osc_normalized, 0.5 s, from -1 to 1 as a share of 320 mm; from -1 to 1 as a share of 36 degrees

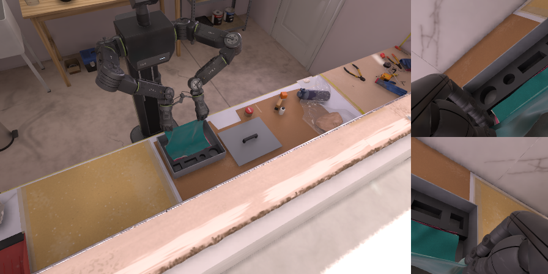R 477 -81 169, 2 3 -100, 88 -47 0, 0, tips 12 37 105, 19 41 105, 5 36 105, -11 38 102, -24 40 92. L 489 93 168, 0 -4 -100, -100 1 0, 0, tips 14 -30 106, 19 -42 105, 2 -38 106, -11 -38 102, -24 -40 92. Base. Camera 1197 -383 1248, -45 34 -83, 52 85 7

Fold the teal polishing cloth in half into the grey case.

[0.006, 0.002, -0.070, 0.000, 0.000, 0.000, 1.00, 0.000, 0.000, 0.000, 0.000, 0.000, 0.000, 0.000, 0.000, 0.000, 0.000, 0.000, 0.000, 0.000, 0.000, 0.000, 0.007, 0.001, -0.068, 0.000, 0.000, 0.000, 1.00, 0.000, 0.000, 0.000, 0.000, 0.000, 0.000, 0.000, 0.000, 0.000, 0.000, 0.000, 0.000, 0.000, 0.000, 0.000, 0.000, 0.000, 0.000]
